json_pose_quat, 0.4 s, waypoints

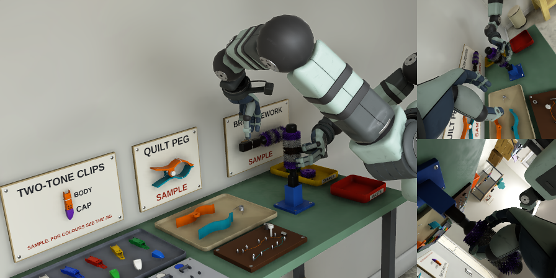R 502 -14 140, 43 88 -21, -90 44 -1, 43, tips 13 12 104, 20 67 105, 5 68 106, -9 36 47. L 464 185 275, 0 0 -100, -48 88 0, 44, tips 12 -11 105, 20 -68 105, 5 -67 105, -8 -34 56. Base. Camera -406 1071 641, 72 -62 -29, -67 -74 -8
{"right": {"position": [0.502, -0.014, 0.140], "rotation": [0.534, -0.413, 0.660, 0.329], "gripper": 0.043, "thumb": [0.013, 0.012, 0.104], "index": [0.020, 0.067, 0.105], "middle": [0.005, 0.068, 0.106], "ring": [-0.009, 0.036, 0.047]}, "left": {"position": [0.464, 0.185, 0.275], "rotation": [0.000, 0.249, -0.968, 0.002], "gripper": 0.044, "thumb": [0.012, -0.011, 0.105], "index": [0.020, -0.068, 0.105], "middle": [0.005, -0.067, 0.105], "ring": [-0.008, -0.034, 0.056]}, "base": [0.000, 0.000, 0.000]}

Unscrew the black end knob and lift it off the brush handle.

{"right": {"position": [0.502, -0.015, 0.131], "gripper": 0.028, "thumb": [0.014, 0.031, 0.101], "index": [0.019, 0.056, 0.104], "middle": [0.005, 0.056, 0.102], "ring": [-0.009, 0.036, 0.048]}}
